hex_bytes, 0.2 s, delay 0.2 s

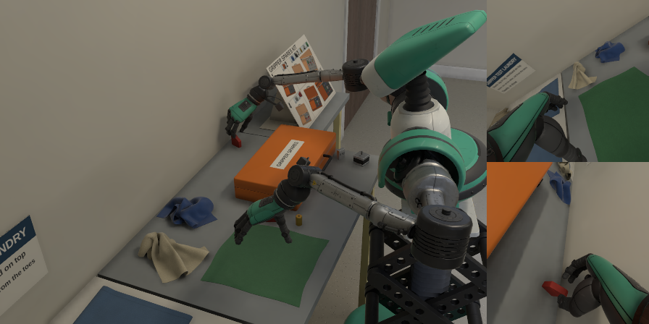R -84 973 1856, -27 92 29, -75 -1 -67, 30, tips 15 24 124, 23 69 126, 6 69 126, -10 40 66, -21 39 60. L -2 856 1070, 0 100 0, 97 0 -23, 96, tips 15 12 123, 21 -106 124, 4 -106 125, -13 -107 122, -28 -104 102. Base. Camera 1838, -3 51 86, 100 6 0

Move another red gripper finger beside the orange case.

80C803844800800800B00800800800800800800800800800800800800800800800800800800800800800000800800800800800800800800800800800800800800800800800800
